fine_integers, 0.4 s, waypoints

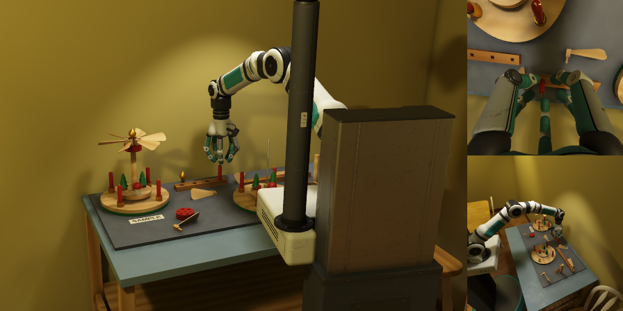R 700 206 126, -4 -2 -100, 57 82 -4, 39, tips 0 -27 147, 26 -8 147, 16 22 147, -16 22 147, -26 -9 146. Base. Camera -1111 563 772, 92 -20 -33, -21 -98 2
69965,20589,12554,-9310,-29672,541,3898,0,-2738,14672,2604,-805,14680,1649,2244,14664,-1586,2214,14657,-2615,-867,14634,0,0,0

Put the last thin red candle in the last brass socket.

73024,20548,11954,-9587,-29917,0,3936,0,-2673,14657,2534,-799,14657,1715,2319,14657,-1533,2220,14654,-2624,-881,14632,-14,-46,0
